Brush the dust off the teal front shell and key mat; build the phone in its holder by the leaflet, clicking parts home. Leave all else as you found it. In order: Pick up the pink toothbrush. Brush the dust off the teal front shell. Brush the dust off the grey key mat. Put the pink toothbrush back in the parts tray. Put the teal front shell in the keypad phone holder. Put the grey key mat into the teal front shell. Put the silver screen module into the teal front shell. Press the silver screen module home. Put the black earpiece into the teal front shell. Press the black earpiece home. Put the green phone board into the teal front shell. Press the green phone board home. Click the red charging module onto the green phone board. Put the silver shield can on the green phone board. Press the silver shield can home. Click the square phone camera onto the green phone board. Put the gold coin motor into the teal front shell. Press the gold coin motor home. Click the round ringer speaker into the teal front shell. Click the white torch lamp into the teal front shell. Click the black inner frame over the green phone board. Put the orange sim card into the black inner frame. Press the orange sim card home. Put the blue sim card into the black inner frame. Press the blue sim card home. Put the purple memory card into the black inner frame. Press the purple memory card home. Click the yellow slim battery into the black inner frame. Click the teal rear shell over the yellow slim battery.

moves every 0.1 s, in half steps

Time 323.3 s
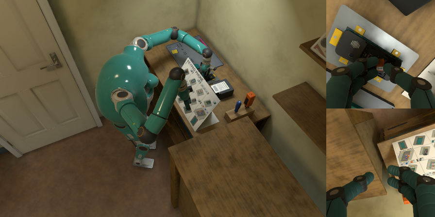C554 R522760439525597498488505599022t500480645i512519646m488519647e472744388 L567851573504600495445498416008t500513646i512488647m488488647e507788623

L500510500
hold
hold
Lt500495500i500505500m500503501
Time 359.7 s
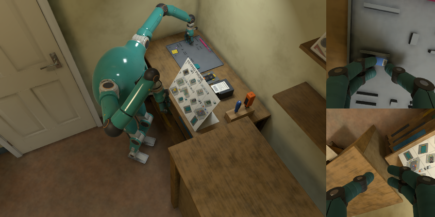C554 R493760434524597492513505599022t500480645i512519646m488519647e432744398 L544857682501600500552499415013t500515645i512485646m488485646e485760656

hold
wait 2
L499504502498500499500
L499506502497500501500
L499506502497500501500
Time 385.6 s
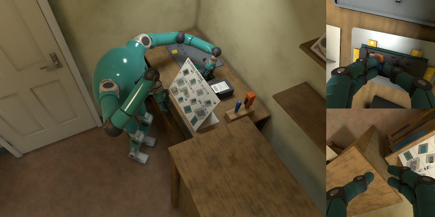C554 R493760435524597492513505599022t500480645i512519646m488519647e432744398 L570852574481597487580523555007t500512645i512488647m488488647e519796623

Lt500502501
hold
L498502499
L498498499t500503502
L500492500
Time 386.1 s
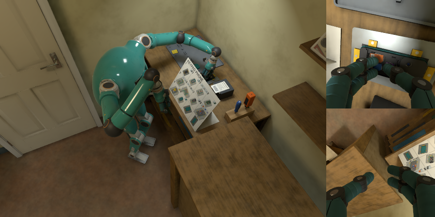C554 R493760435524597492513505599022t500480645i512519646m488519647e432744398 L570852573481597487580523555008t500513646i512488647m488488647e519796623

L501486498501500498500
L510480492507500488500
L518478485512500479500t500499499
L527486479517500475500
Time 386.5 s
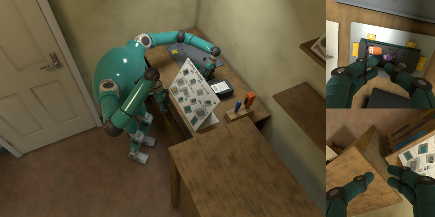C554 R493760435524597492513505599022t500480645i512519646m488519647e432744398 L573848572491599494582511556009t500514646i512488647m488488647e520794623

L530496476517500475500
L519500483511502486500
L508500495
hold
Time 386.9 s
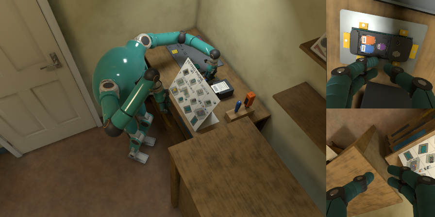C554 R493760435524597492513505599022t500480645i512519646m488519647e432744398 L576847569500600501583500556008t500513645i512488647m488488647e522794619

hold
L488486516t500504500i500496500m500496500
L473474537500506500500t500508500i500492500m500492500
L453476563503530502500
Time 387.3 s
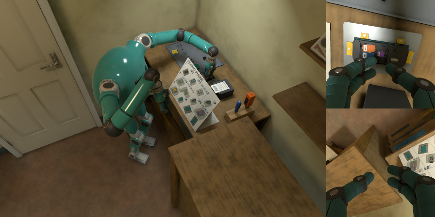C554 R493760435524597492513505599022t500480645i512519646m488519647e432744398 L572844574500600501585499552017t500518646i512484647m488484647e519792624

L436488583506554506500
L429494592508564507500
L429498592507566509500
L430500593506566510500
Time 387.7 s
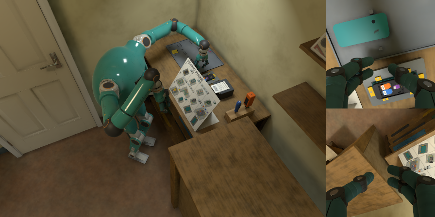C554 R493760435524597492513505599022t500480645i512519646m488519647e432744398 L557843595498600507600502506024t500521645i512480647m488480647e507783641

L430498593506566510500
L429498592506566510500
L429498592504566512500
L430498593506566513500
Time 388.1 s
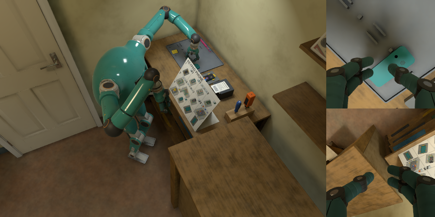C554 R493760435524597492513505599022t500480645i512519646m488519647e432744398 L541843615496599514590510458024t500521645i512480647m488480647e492764653

L430498593505566515500
L430498593504566516500
L430498593504566516500e460394469
L429498592504564516500e465416470
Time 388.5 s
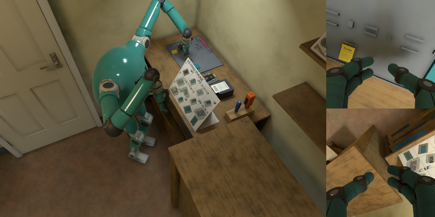C554 R493760435524597492513505599022t500480645i512519646m488519647e432744398 L526843636493598521557521421024t500521645i512480647m488480647e482738649

L430500591502562515500e468436472
L437504581502546513500
L451510566501528510500
L469516544501514505500
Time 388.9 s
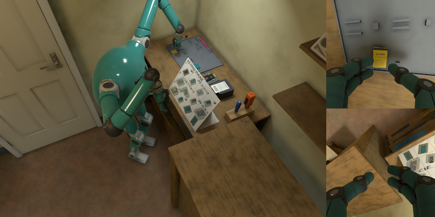C554 R493760435524597492513505599022t500480645i512519646m488519647e432744398 L514845652492597525529526408024t500521645i512480647m488480647e476727644

L481522524
L492516509
hold
hold
hold
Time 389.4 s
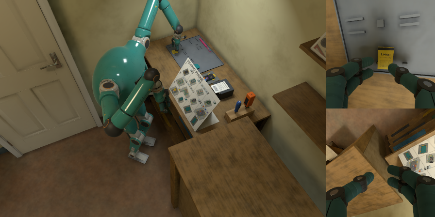C554 R493760435524597492513505599022t500480645i512519646m488519647e432744398 L512847654492597525529526408024t500521645i512480647m488480647e477728644

L500500500
hold
L500506500
L499512497501500498500
L499520497
L499524497
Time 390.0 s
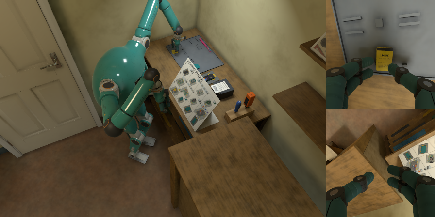C554 R493760435524597492513505599022t500480645i512519646m488519647e432744398 L512850654493596525529526408024t500521645i512480647m488480647e478730645

L500526500
L499526502501500498500
L498520503
L498512503
